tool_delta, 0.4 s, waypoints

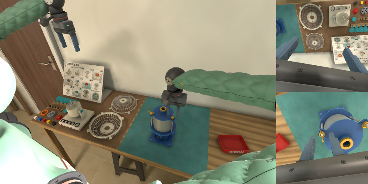R 132 549 548, 0 100 0, -93 0 38, 34. L -358 236 739, 0 100 0, -78 0 63, 110. Base. Camera 1571, -5 59 81, 100 8 0

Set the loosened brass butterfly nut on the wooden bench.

R499500524500500500500 L500500500 B500500500
